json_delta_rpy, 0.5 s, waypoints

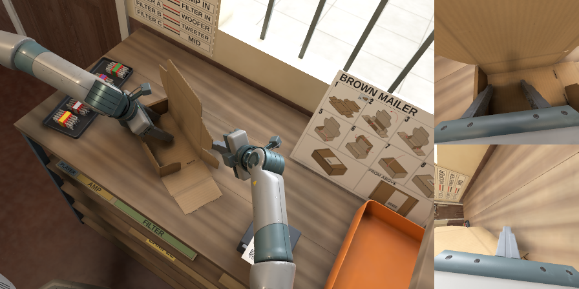R 742 131 29, 7 73 -68, -6 -67 -74, 0. L 645 284 19, 57 -6 -82, -10 -100 0, 79. Base. Camera 334 -271 888, 40 39 -83, 79 -60 10

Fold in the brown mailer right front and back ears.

{"right": {"position": {"x": -68.5, "y": -52.5, "z": -3.7}, "rotation": {"roll": -2.4, "pitch": -9.5, "yaw": 0.1}}, "left": {"position": {"x": 2.3, "y": 1.5, "z": -10.7}, "rotation": {"roll": -0.3, "pitch": 0.7, "yaw": -0.1}, "grip": 0.63}}
